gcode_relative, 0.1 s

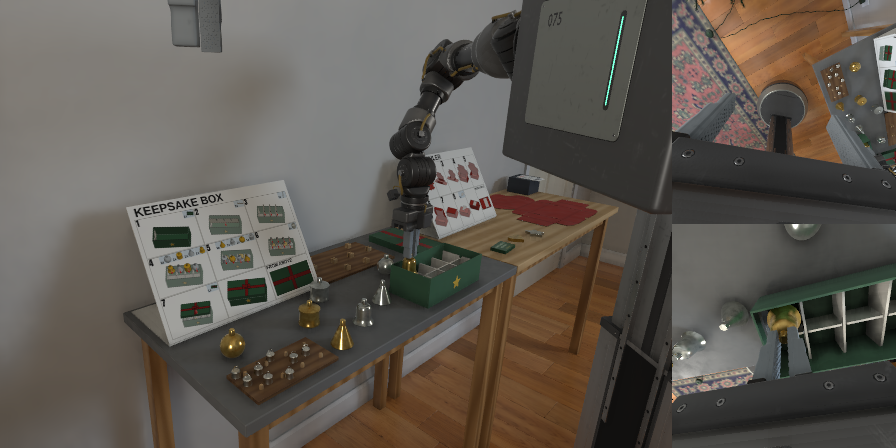R 189 -502 113, 0 0 -100, -77 -64 0, 11. L 570 115 574, 1 0 -100, 0 -100 0, 110. Base. Camera 484 585 546, -9 -95 -31, -100 9 3

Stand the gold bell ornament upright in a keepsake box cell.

T1 G91 G1 X0.0 Y0.1 Z-13.0 A0.0 B0.0 C0.0 S0.0
